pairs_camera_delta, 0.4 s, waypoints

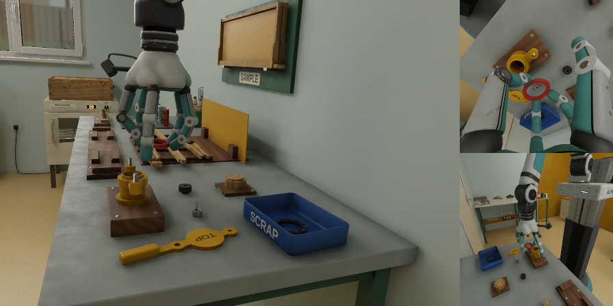R -122 -21 604, -6 97 24, 95 -2 32, 40, tips 0 -28 145, 89 -29 145, 17 23 145, -17 23 145, -94 -30 143. Base. Camera 257, 6 -97 -24

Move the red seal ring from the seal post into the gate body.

position x=-39 y=+29 z=-26 rotation rx=-0.2 ry=-2.3 rz=-0.3 grip=-15 thumb thumb_x=+0 thumb_y=+2 thumb_z=-1 index index_x=+1 index_y=+0 index_z=+0 middle middle_x=-2 middle_y=-2 middle_z=-1 ring ring_x=+1 ring_y=-2 ring_z=-1 little little_x=+2 little_y=+0 little_z=+1 | base forward=+0 left=+0 turn_left=+0.0
